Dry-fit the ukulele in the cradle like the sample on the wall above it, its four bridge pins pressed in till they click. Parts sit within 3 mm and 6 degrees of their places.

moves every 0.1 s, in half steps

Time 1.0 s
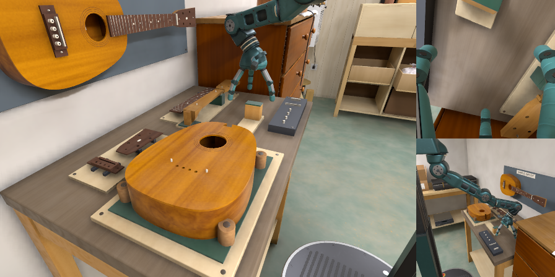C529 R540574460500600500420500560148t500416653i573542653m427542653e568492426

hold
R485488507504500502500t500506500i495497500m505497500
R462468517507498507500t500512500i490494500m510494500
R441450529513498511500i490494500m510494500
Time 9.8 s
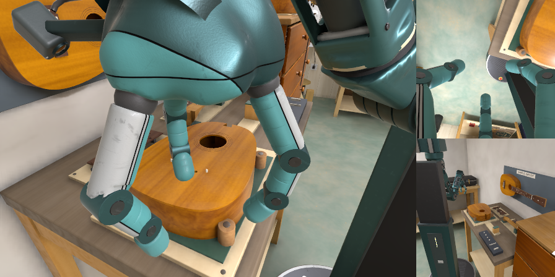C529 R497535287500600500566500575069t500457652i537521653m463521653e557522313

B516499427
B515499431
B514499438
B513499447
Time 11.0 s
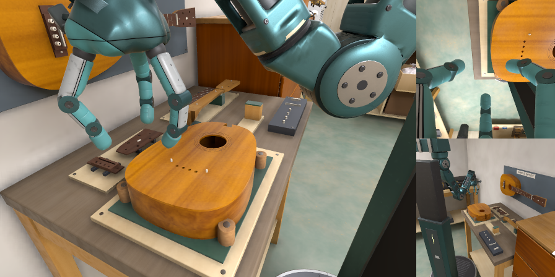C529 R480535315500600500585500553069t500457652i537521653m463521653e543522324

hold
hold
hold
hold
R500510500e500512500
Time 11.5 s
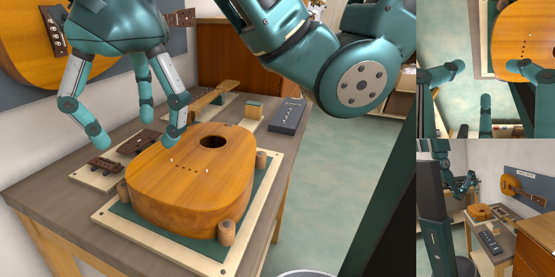C529 R480535315500600500585500553069t500457652i537521653m463521653e543522324

R500528500e500528500
R500544500e502540500
R500550500e506544501
R500550500e506544501
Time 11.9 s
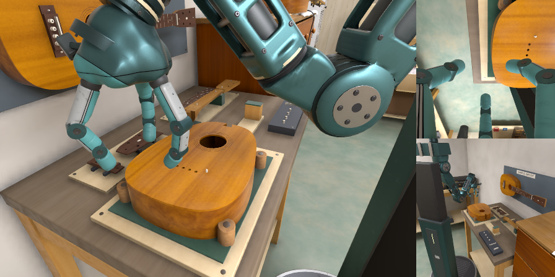C529 R480543315500600500585500553069t500457652i537521653m463521653e544530324

R500544500e502542500
R500536500e496540500
R500522500e490534499
hold
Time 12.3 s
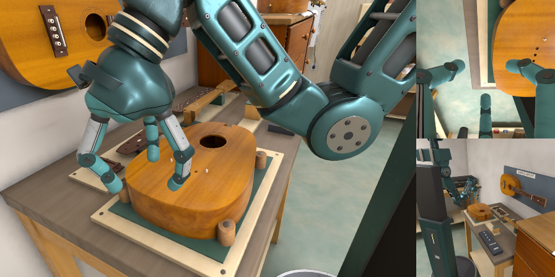C529 R480551315500600500585500553069t500457652i537521653m463521653e543538324

hold
hold
hold
hold
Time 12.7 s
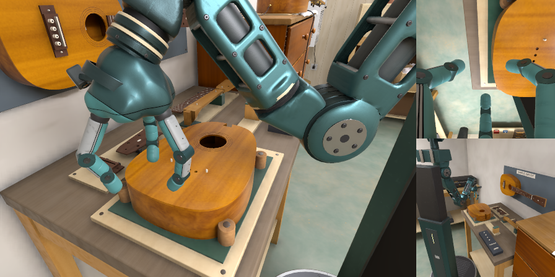C529 R480551315500600500585500553069t500457652i537521653m463521653e543539324

R503504516500502500500
R507504537500506500500
R511504561500512500500
R515506582500518500500
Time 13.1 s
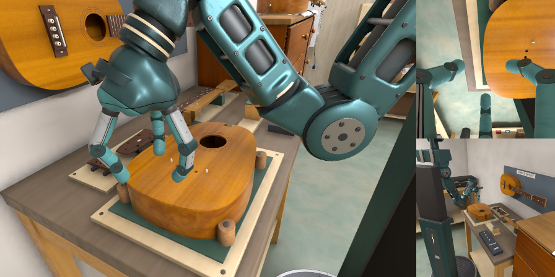C529 R481552323500600500587500549069t500457652i537521653m463521653e545539327

R518508596500522500500
R519508602500522500500
R519508604502522500500
R519508604502524498500
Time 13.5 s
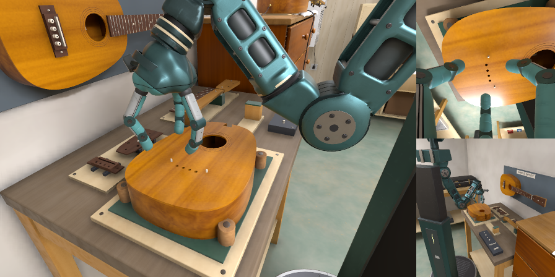C529 R485554345500600499594501534069t500457652i537521653m463521653e548540334

R519508604502524498500
R519508604502524500500
R521506604502524500500
R521506602500522500500
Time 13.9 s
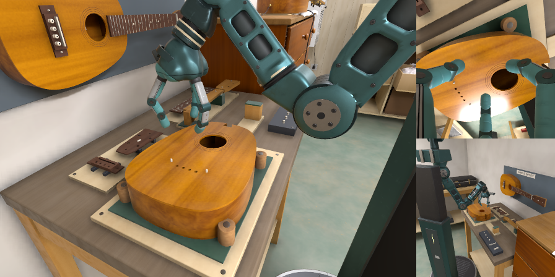C529 R490555368500600500599500516069t500457652i537521653m463521653e550539342

R519508602500522500500
R519508604502524500500
R519508604502524498500
R519508604502524500500
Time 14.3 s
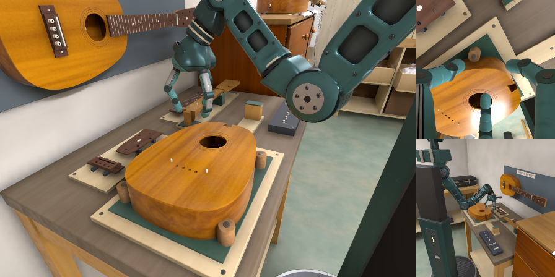C529 R494557391500600499600500498069t500457652i537521653m463521653e550536352

R519506604502524500500
R519506604502522500500
R519508604502522500500
R519508604502524500500
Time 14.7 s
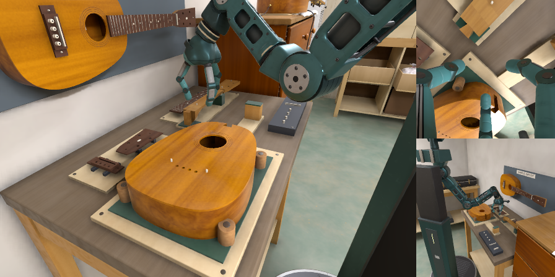C529 R498559414500600499598500480069t500457652i537521653m463521653e549531363

R519506602502524500500
R521506602502524500500
R519508604502524500500
R517510600502522500500
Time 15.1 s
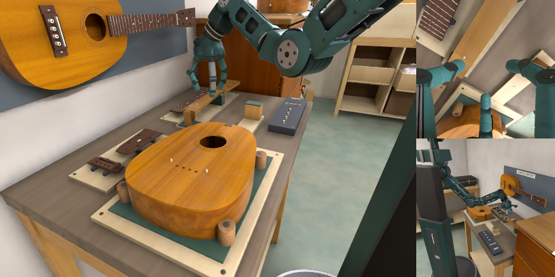C529 R502561437500600499593499462069t500457652i537521653m463521653e549522376

R510520587502516500500
R502528570502510500500
R498528548
R496522528
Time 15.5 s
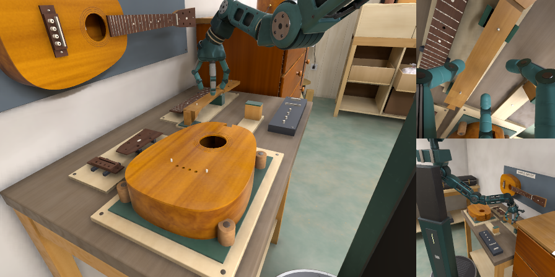C529 R504566453501600499589499454069t500457652i537521653m463521653e548511386

R497512512502500500500
R498504504
hold
hold
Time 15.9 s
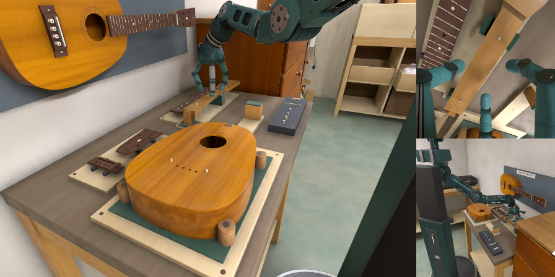C529 R504568455500600500589500454069t500457652i537521653m463521653e547509387

hold
R500500498
R500506498
R500518500
R500524500
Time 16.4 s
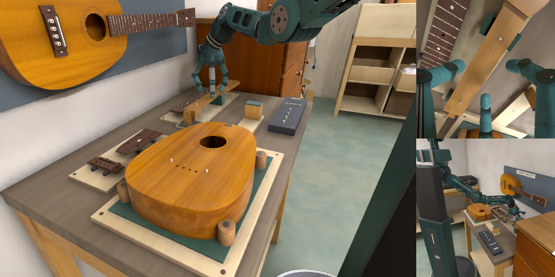C529 R504570455501600500589499454069t500457652i537521653m463521653e547509387

R498524502
R498522502
R500518500
R500512500
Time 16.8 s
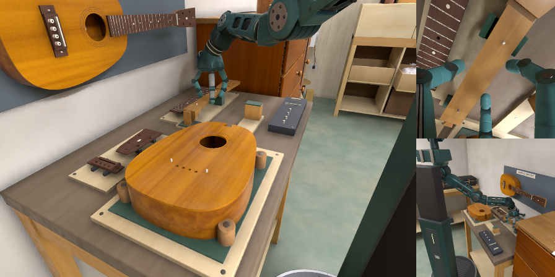C529 R503574455501600500589499454069t500457652i537521653m463521653e547508388

hold
R500500500
hold
hold
Rt500505500i495497500m505497500
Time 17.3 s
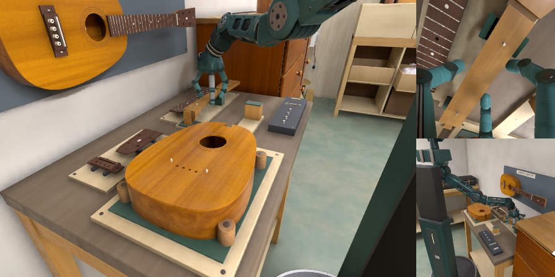C529 R503575455500600500589500454069t500457652i537521653m463521653e547508388

Rt500511500i490494500m510494500
Rt500502500i496498499m504498499
Rt500506499i492495498m508495498
Rt500500499i497498500m503498500
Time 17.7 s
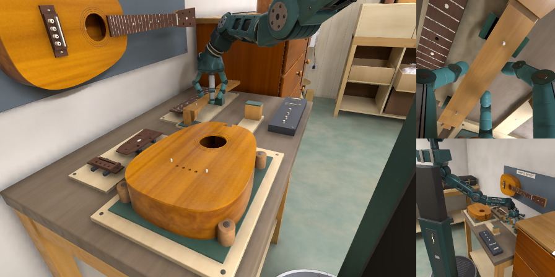C529 R503575455500600500589500454053t500463652i529517652m471517652e547508388

Rt500504499i496498499m504498499
Rt500506498i494497498m506496498
Rt500509498i492495497m509495497
hold
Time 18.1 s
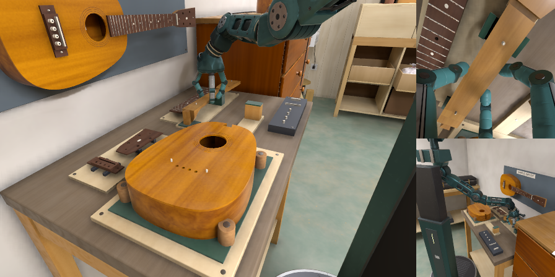C529 R503575455500600500589500454047t500464652i526515651m474515651e547508388

Rt500509498m506496498
Ri496497499m504497499
Rt500509498i496497499
Ri496497499m503497499
R500492500i496496498m504496498
R500480500i496496498m503496498
